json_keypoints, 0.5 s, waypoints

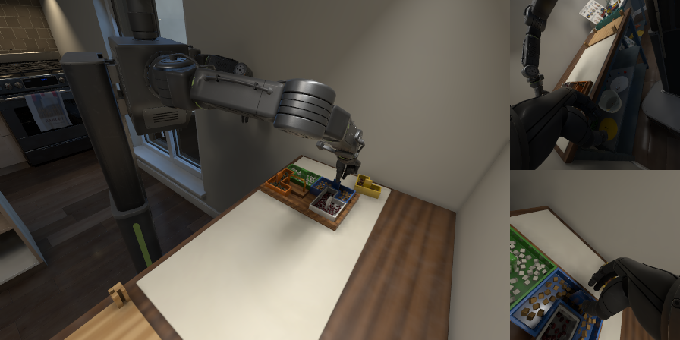R 551 -379 83, -5 -4 -100, 95 31 -6, 24, tips 13 21 104, 20 57 105, 6 57 105, -8 34 55, -18 32 50. L 413 81 169, 0 1 -100, 32 95 0, 24, tips 13 -21 104, 20 -57 105, 5 -57 105, -8 -34 55, -17 -32 50. Base. Camera -69 -778 534, 45 71 -54, 85 -52 4
{"right": {"points": [557.6, -374.2, 203.1, 530.3, -385.5, 84.8, 571.9, -371.7, 82.0], "thumb": [12.9, 20.8, 104.0], "index": [19.8, 57.3, 105.3], "middle": [5.8, 57.4, 105.1], "ring": [-8.0, 33.5, 55.1], "little": [-17.6, 32.3, 49.8]}, "left": {"points": [413.8, 80.0, 289.0, 420.4, 101.4, 169.1, 406.3, 60.1, 168.9], "thumb": [12.7, -21.1, 104.4], "index": [19.7, -57.1, 105.4], "middle": [5.4, -57.5, 105.4], "ring": [-8.0, -33.6, 55.0], "little": [-17.5, -32.3, 50.4]}, "base": [0.0, 0.0, 0.000]}

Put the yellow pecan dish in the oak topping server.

{"right": {"points": [640.4, -389.3, 204.1, 638.2, -431.8, 89.8, 676.8, -410.5, 89.6], "thumb": [13.0, 20.7, 104.1], "index": [19.8, 57.4, 105.3], "middle": [5.8, 57.4, 105.0], "ring": [-8.0, 33.6, 55.3], "little": [-17.4, 32.4, 49.8]}, "left": {"points": [414.4, 80.3, 288.8, 421.0, 101.6, 168.9, 406.9, 60.3, 168.7], "thumb": [12.6, -20.7, 104.4], "ring": [-8.1, -34.0, 54.8], "little": [-17.1, -32.4, 50.1]}, "base": [-0.1, 0.0, 0.000]}
